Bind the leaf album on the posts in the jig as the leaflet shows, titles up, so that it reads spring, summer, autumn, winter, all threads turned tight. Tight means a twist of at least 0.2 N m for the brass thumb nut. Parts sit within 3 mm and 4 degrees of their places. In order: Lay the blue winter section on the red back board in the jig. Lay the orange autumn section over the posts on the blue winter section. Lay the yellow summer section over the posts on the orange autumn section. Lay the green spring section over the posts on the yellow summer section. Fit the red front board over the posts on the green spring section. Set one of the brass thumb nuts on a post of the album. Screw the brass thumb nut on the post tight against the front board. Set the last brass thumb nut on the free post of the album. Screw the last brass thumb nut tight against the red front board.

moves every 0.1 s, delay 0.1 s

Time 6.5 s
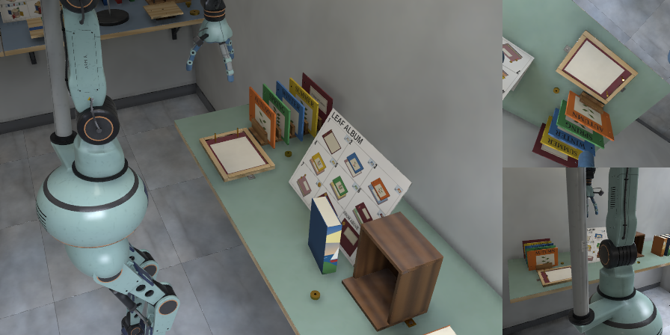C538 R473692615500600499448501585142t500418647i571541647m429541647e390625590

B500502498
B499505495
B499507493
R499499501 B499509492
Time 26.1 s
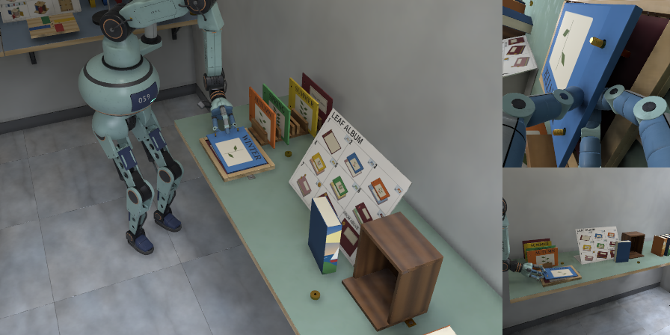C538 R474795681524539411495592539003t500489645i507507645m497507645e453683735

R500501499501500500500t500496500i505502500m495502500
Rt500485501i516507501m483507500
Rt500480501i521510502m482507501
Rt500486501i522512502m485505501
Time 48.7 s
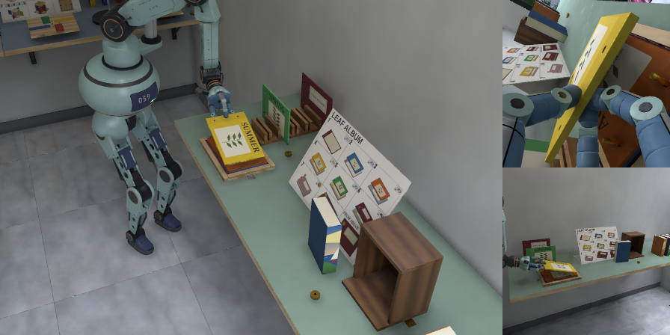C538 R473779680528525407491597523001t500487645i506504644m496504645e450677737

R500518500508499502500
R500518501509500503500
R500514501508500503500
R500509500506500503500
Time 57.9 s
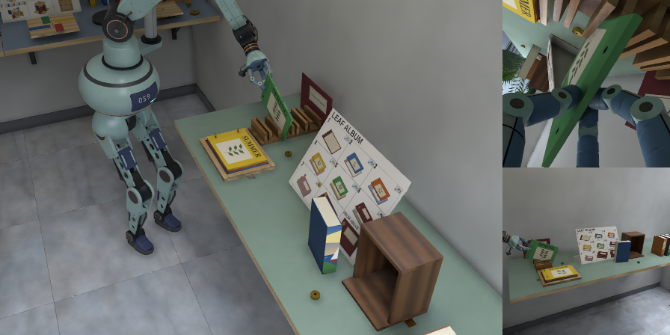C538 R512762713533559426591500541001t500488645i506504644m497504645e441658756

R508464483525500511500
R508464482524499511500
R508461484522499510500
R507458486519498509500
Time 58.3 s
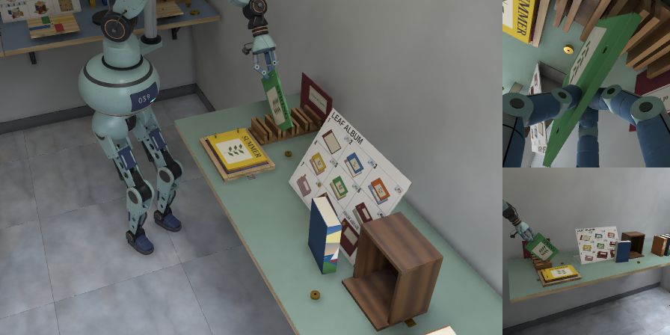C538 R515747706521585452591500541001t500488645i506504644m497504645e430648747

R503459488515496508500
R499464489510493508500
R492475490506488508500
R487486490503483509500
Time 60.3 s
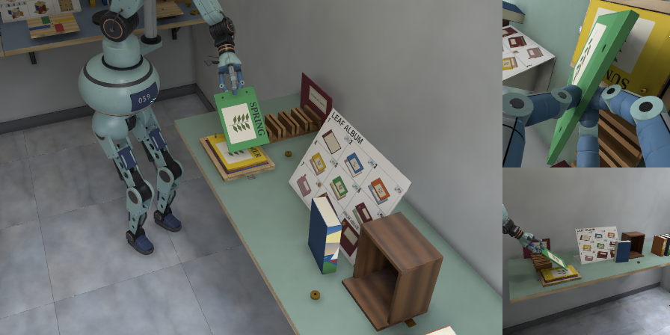C538 R481757684520562424490578561001t500488645i506504644m497505645e421642742

R485541493473495497500
R486536494477497497500
R489527496483499498500
R493517497489500499500
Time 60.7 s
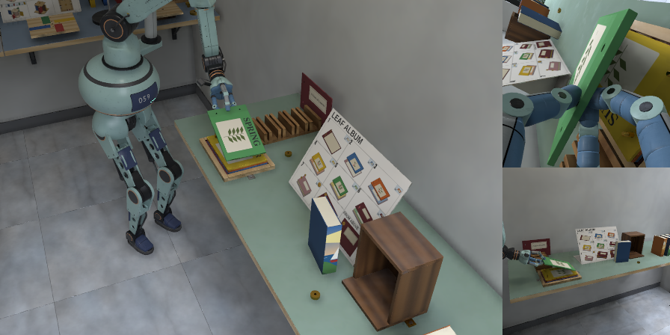C538 R475773681526531409490595529001t500488645i506504644m497505645e443664739

R496508499
R498502500498500499500
hold
hold
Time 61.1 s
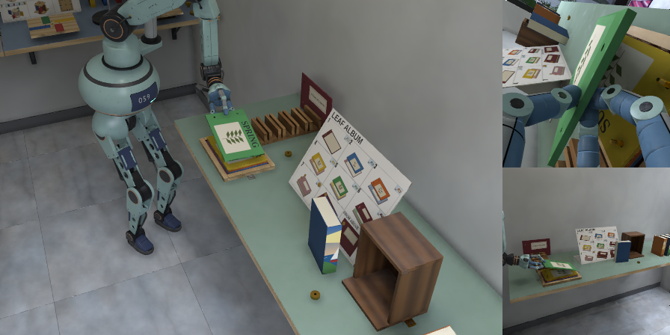C538 R473776681527524407491597523001t500488645i506504644m497505645e449673737

R500503500500500499500
R501506500501500498500
R501511500503500497500
R501514500505500497500
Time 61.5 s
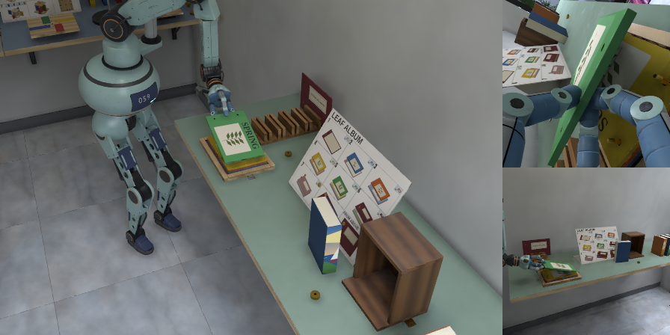C538 R473777681527525407492597523001t500488645i506504644m497505645e449675737

R500516500506499499500
R500517500507499502500
R500517500508500503500
R500515500507500503500t500528481
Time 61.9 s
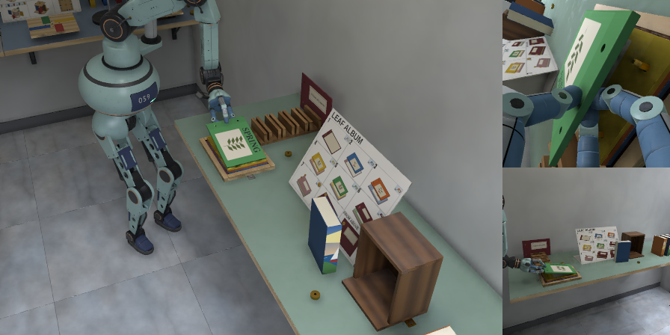C538 R474784681528533410493594532001t500488645i506504644m497505645e450677736

R500511500506500503500
R500507500504500502500t500527482
R500504500
Rm532478465
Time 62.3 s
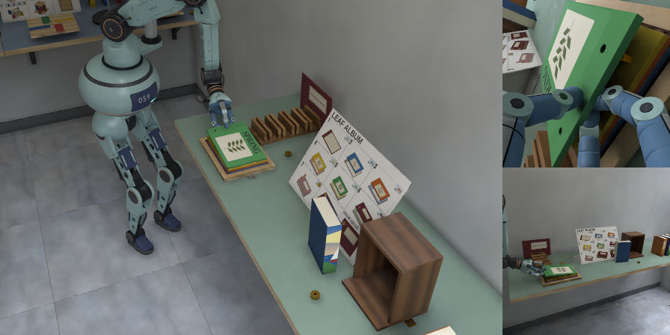C538 R474790681526541413490591540001t500489644i506506645m497506646e450677735

R501500500501500500500
hold
hold
R500502499m532478464
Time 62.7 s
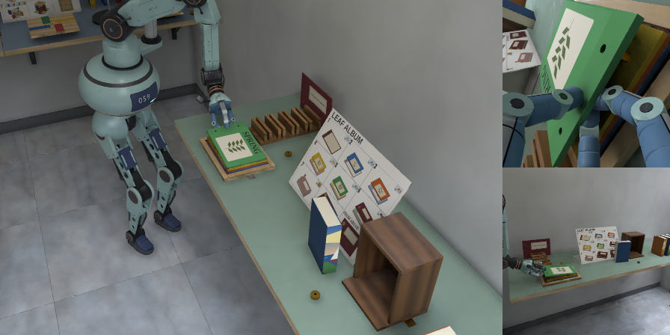C538 R474790681526541413490591540001t500489644i506506645m497506646e450677734

R500504499t500526483
R500505499
R500505499
hold
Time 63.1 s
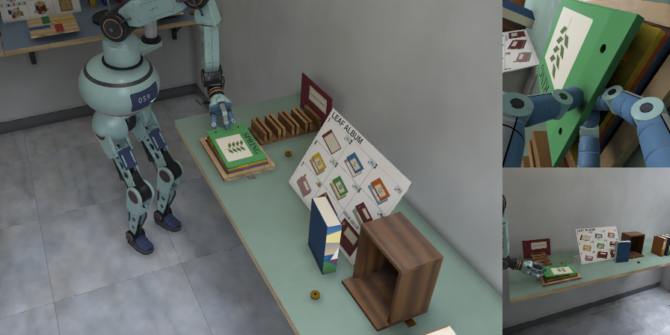C538 R474791681526541413490591540001t500489644i506506645m497506646e450678734

Rm533477463
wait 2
Rt500514493i482488486m519487484
Rt500501500i499500500m501500500
Rt500498500i502501500m498501500
Rt500496500i503501500m497501500
Rt500488500i511505500m486506499
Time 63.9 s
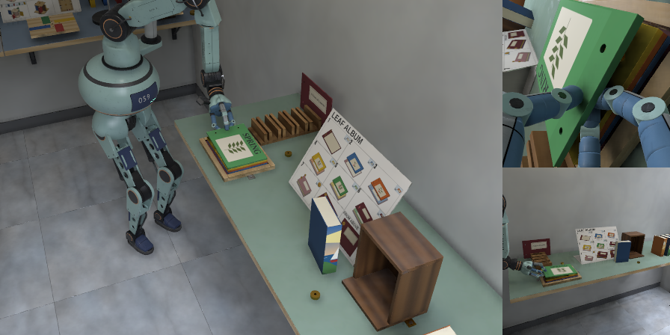C538 R474792681526541413490591540005t500488645i507507646m495508647e450679734

Rt500480501i519509500m478510499
Ri521510501m475511499
Rt500495501i519510501m478511500
Rt500502501i515510502m483510501
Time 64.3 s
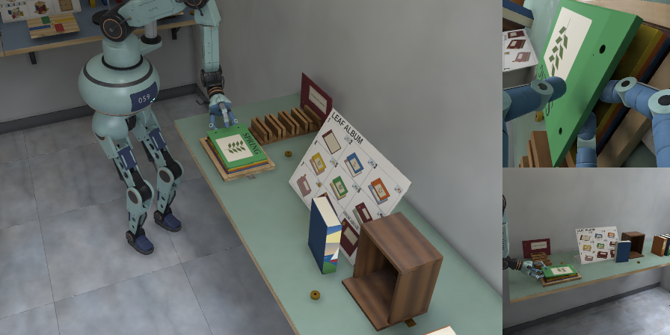C538 R474791681526542413490591540034t500469645i520510644m480511644e450678734

Ri512510503m487509502
Rm490509503
Ri509510504m493508503
Ri508511504m495508503
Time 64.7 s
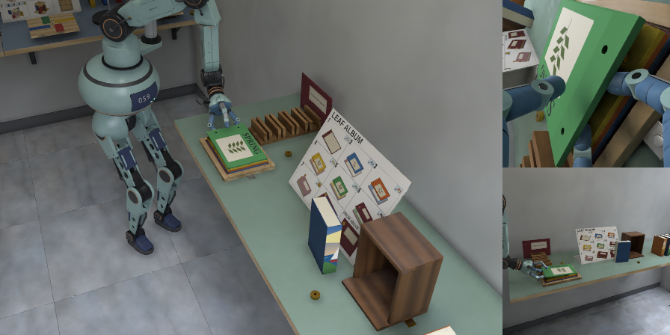C538 R474791681526541413490591540046t500471646i528511644m468513644e450678734

Ri507511504m496508503
Rm498508503
Ri506512504m499508503
Rm500508503
Ri505513504m501509503
Ri504513503m502509502
Ri504514503m503509502
R500505498i503514502m504509501
R499505500i502515502m504510501
R497505503503499502500m505510500
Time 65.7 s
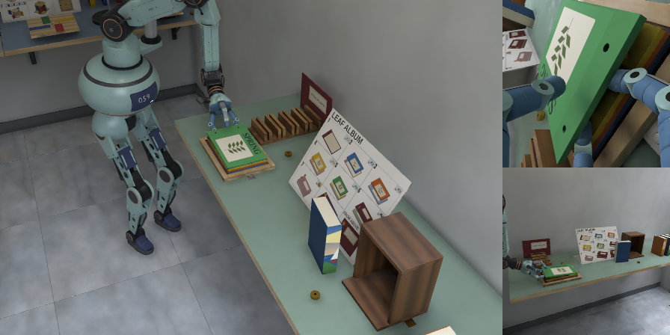C538 R474791681526541413490591540046t500471646i529511647m470513648e450678734

R495505507508497504500i501515501m506510499
R493504509515496506500i501516501m506511499
R493503509522494509500i500517501m505512500
R494503506522493509500i501518501m503513500
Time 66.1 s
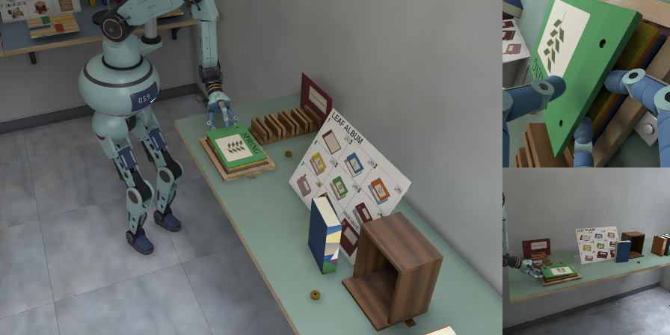C538 R472791683527552419484586549041t500471646i527511647m475512647e446672734

R497500503518494507500i498498499m499503500
R498499502512496505500i496496499m497494500
Ri498490499m497492500
hold
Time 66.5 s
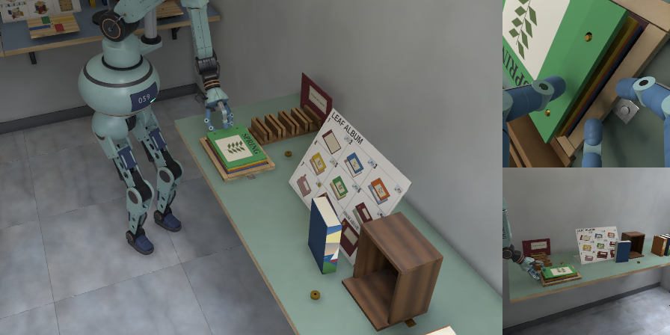C538 R471792686527573437472569567048t500471646i527523648m477522647e437661730

hold
hold
R499503501
R499506502
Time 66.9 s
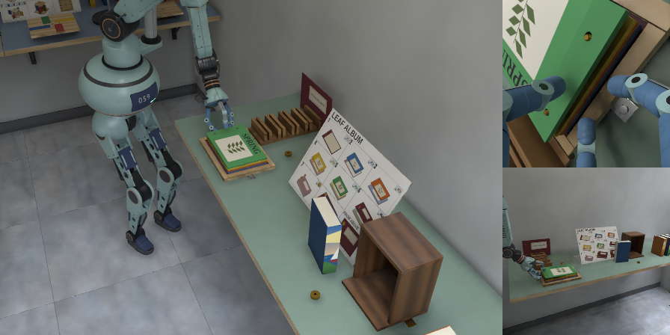C538 R470792686526574438470567568043t500471646i525515647m474515647e436660730

R501505501
R502502500
R502500500
hold
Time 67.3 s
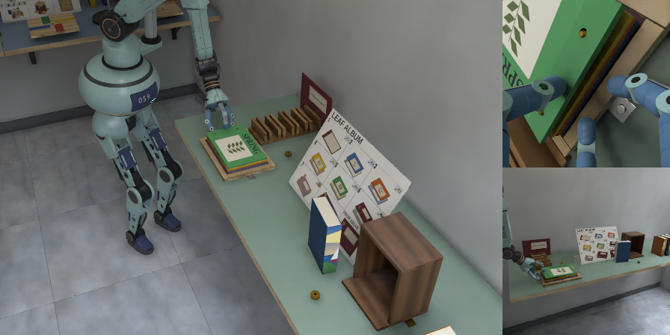C538 R471794687526574438471567568043t500471646i525515647m474515647e438662730

R499500500
R497500500
R496500500
R496500501
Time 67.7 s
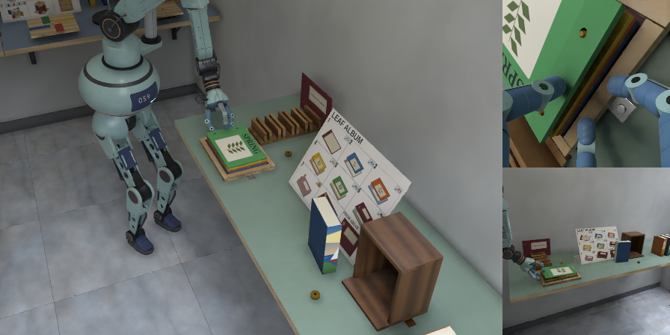C538 R471794687526574438470567568043t500471646i525515647m474515647e437661730

hold
hold
hold
R501501500
R502501500
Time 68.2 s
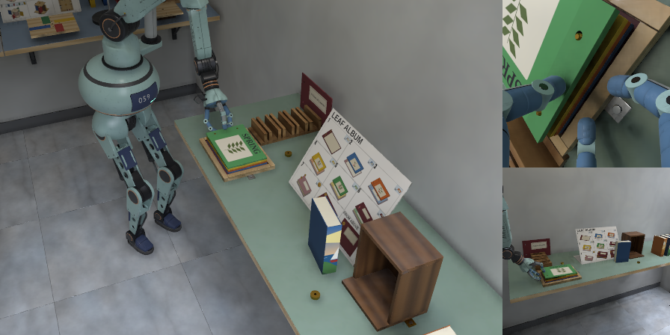C538 R469794687526574438470567568043t500471646i525515647m474515647e437661730

R502500500
R502500500
R502500499
hold
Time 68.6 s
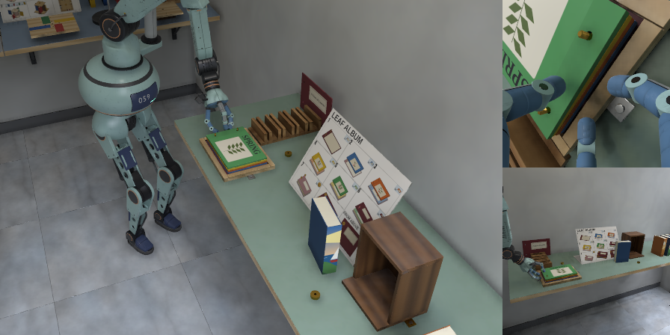C538 R470794687526574438471567568043t500471646i525515647m474515647e438661730

R499500500
R497500501
R496500501
R497500501
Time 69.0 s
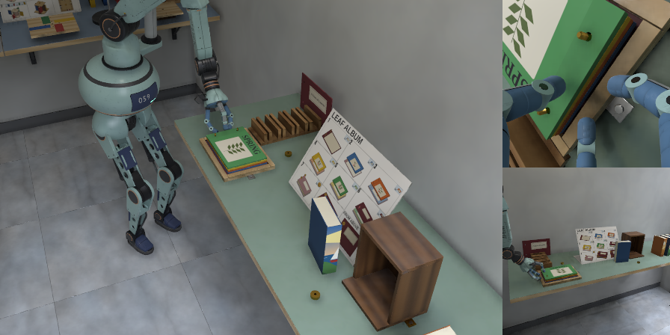C538 R470794687526574438470567568043t500471646i525515647m474515647e437661730

hold
R499500500
hold
hold
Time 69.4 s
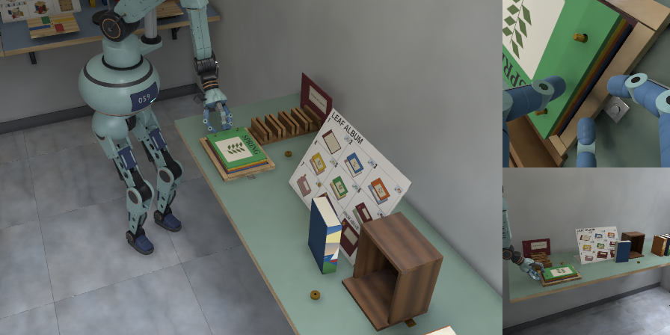C538 R469794687526574438470567568043t500471646i525515647m474515647e437661730

R500500503500501499500
R499500507500502498500
R499498512500503493500
R499496516499505488500
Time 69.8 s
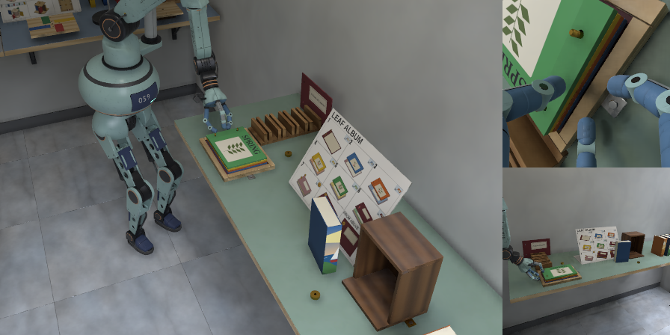C538 R469794688527574438472568568043t500471646i525515647m474515647e438661731

R502494519498508482500
R505493519497511478500
R506492518497512476500
R506492518498511475500
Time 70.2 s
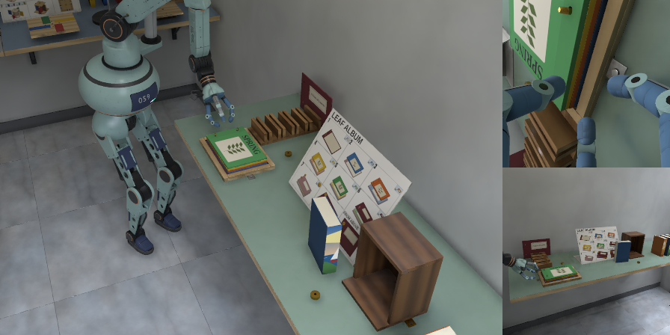C538 R470790697537562431504574568043t500471646i525515647m474515647e442664736

R506492518498511475500
R507492518497512475500
R508492518497512475500
R507492518497512475500
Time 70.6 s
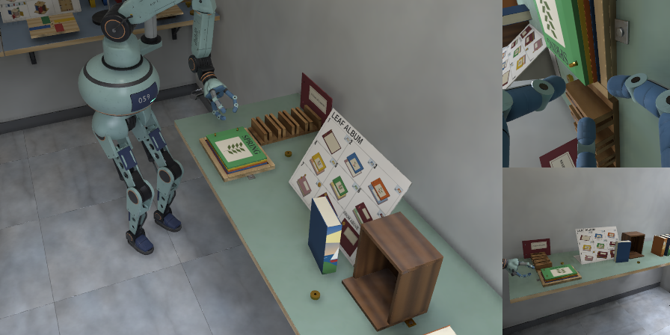C538 R473786703544546423538569562043t500471646i525515647m474515647e449671746

R507492518497512475500
R508492519497512475500
R512493519498511476500
R517494519499509479500
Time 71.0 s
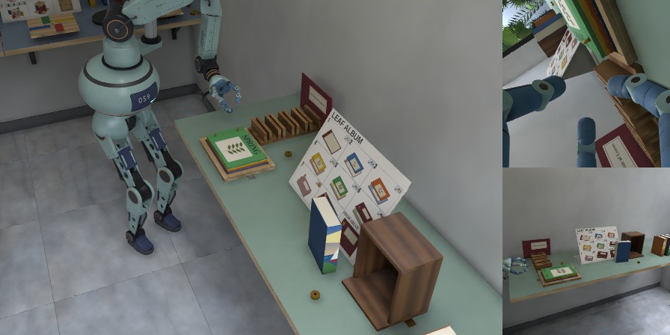C538 R477782712542523412574547548043t500471646i525515647m474515647e455679759

R527496520500506484500
R537497521501502488500
R544499522502500491500
R548500522503499493500
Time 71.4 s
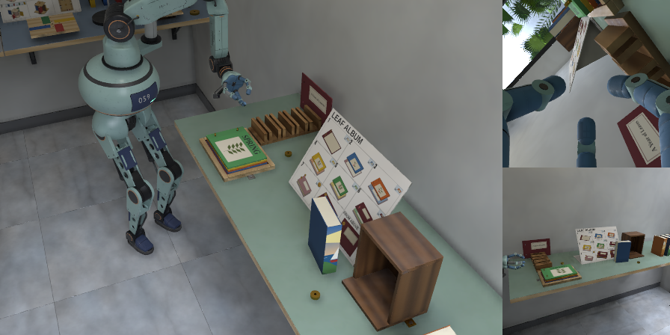C538 R490780721539515409586528542043t500471646i525515647m474515647e456684769

R550500523504497493500
R550500523504497493500
R550500523503497493500
R550500523503497494500
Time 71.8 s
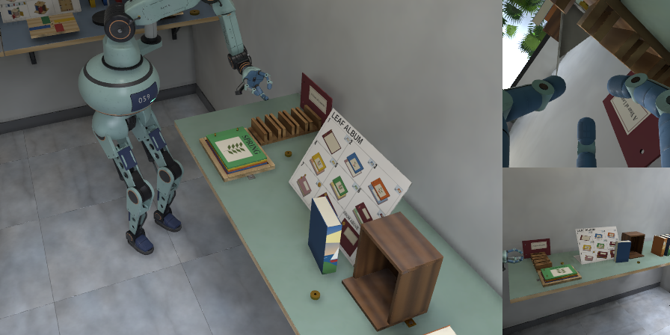C538 R510780729542515411588518544043t500471646i525515647m474515647e457688774

R550500522503497494500
R550500522503497494500
R546501520503497494500
R540500518503497495500
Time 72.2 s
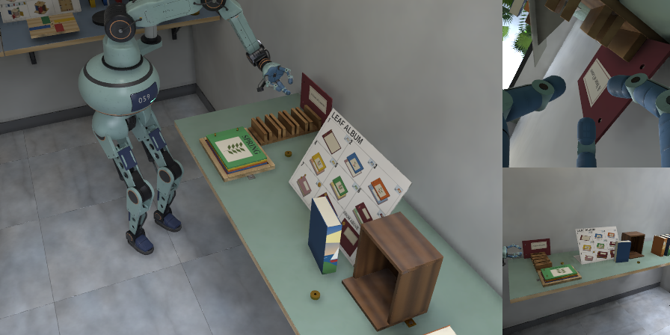C538 R534780741546514413588506548043t500471646i525515647m474515647e459697778

R529500513502497496500
R518500508
R508500503501498499500
hold
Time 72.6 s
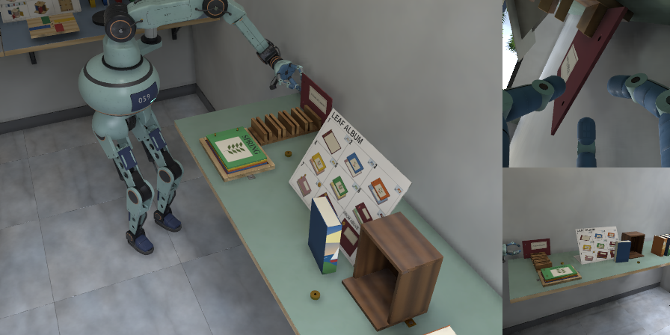C538 R546780746549514414587500550043t500471646i525515647m474515647e460706781

hold
hold
R502501498t500505500i495497500m505497500
R503501495
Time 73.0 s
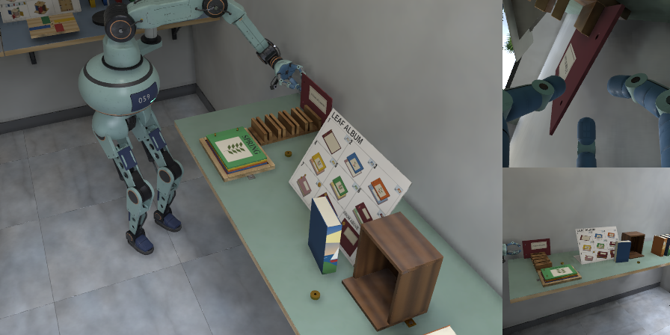C538 R546780746550514415586500550043t500471646i525515647m474515647e460705781

R504502490t500505500i495497500m505497500
R505503486t500505500i495497500m505497500
R506503485t500505500i495497500m505497500
R506502485t500505500i495497500m505497500
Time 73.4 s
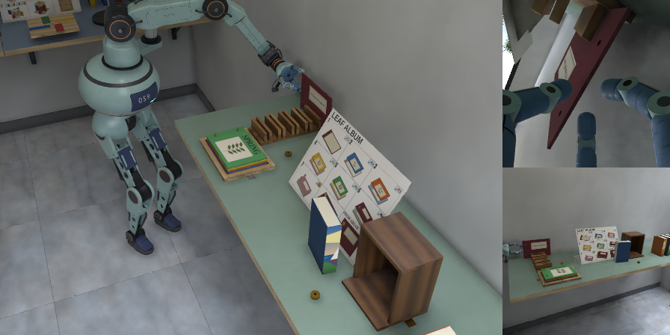C538 R548781741550514415586500550028t500478646i519511647m481511647e461707778

R505502489t500505500i495497499m505497499
R503502494t500505500i495497499m505497499
Rt500505500i495497500m505497500
R500500499t500505500i496497500
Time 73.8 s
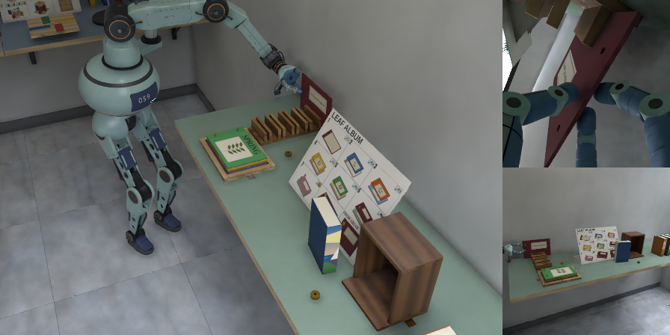C538 R550782737550514415586500551014t500485646i513508646m487508646e461708776

Rt500505500i496497500m504497500
Rt500505500i495497500m505497500
Rt500499500i500499500m505497500
Rt500499499m505497499
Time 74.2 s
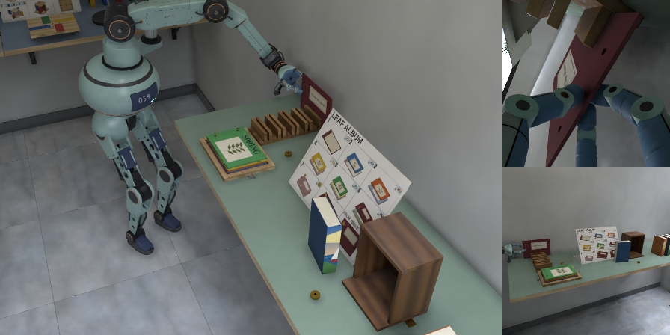C538 R549782737550514415586500551006t500489647i509506647m491506647e462708775

Rt500508496i492495495m507495495
R500499500t500521490i477487484m521487484
R500497500501500501500t500530481i467481470m531481470
R500493500503500502500t500531477i465479465m534479464
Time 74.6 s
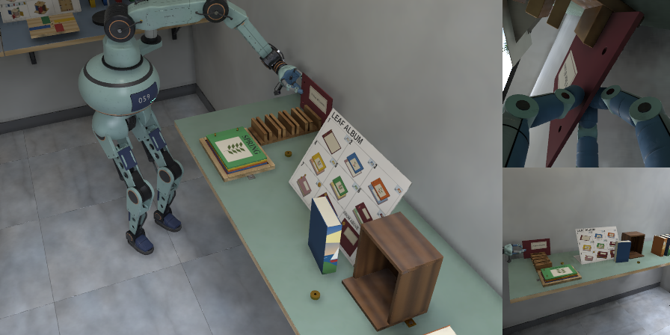C538 R549782737550515415586500551000t500490646i506505646m495505646e462708775

R500484499508500503500t500530478m533479465
R501475499514500505500
R501467498520501508500
R501463497523501510500
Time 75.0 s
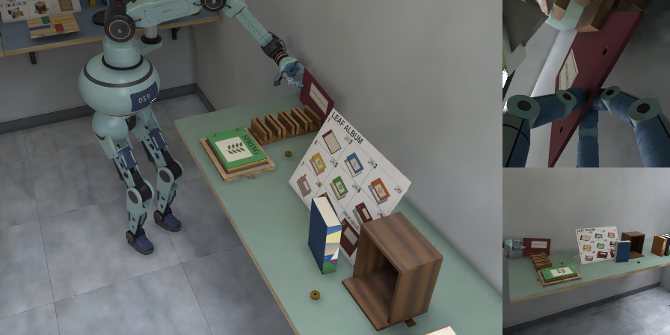C538 R550774736548531418587497550000t500491646i505505645m495505646e460696774

R501461496524500511500
R502463495525500511500
R503464493525500511500
R504464492525499511500
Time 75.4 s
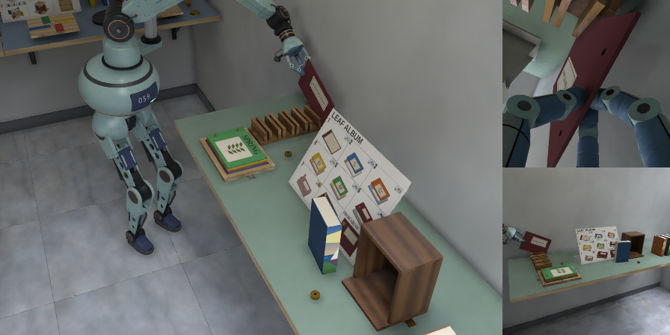C538 R550758735540565435588494547000t500491646i505505645m496505645e452674766

R504463492525499511500
R504461492523499511500
R503458493520498510500
R500458492516497509500i467479466
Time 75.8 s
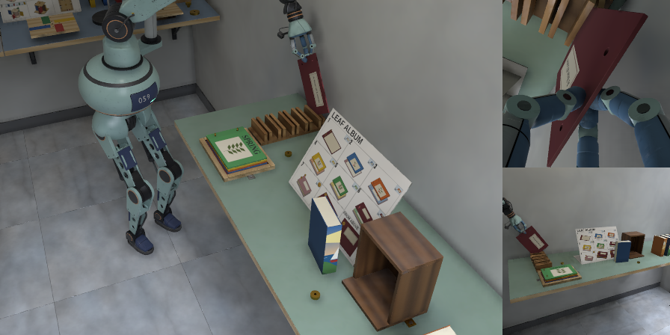C538 R552742732528588462589491545000t500491646i505505645m495505645e449668757

R492463489511494508500
R483470486506489509500
R473481482503483510500
R467492478501479510500
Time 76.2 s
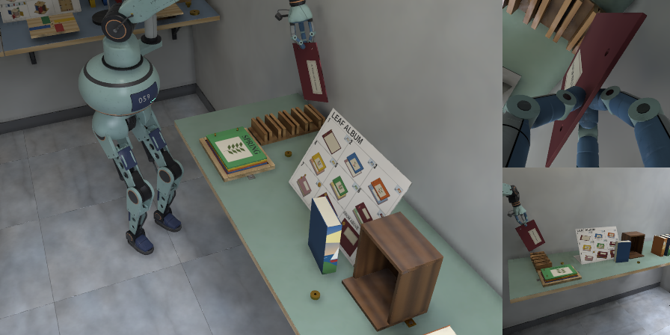C538 R547727727520596478583496556000t500491646i505505645m495505645e448669750

R465499477499478510500
R463501477498476510500
R463502478497476510500
R463503477494477509500
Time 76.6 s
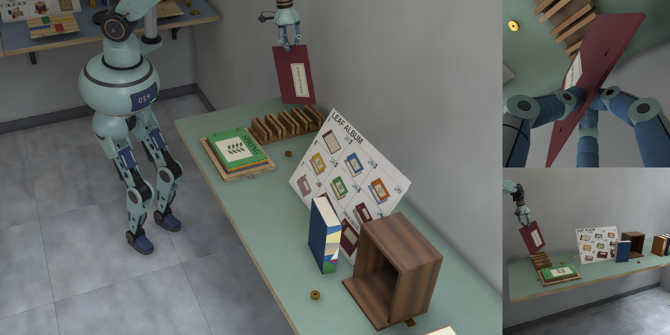C538 R531727717512598483559507580000t500491646i505505645m496505645e439658745

R463505478491477508500
R463507478488477507500
R463510479485478506500
R464515480482480505500
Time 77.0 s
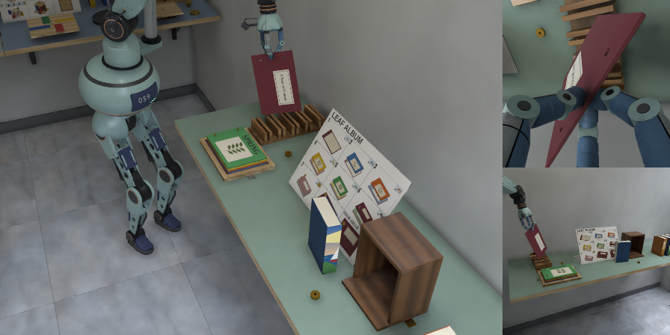C538 R514729707509595472526525593000t500491646i505505645m495505645e428647743

R464522480479483505500
R466528481477485504500
R468533482475487502500
R469537483474489502500
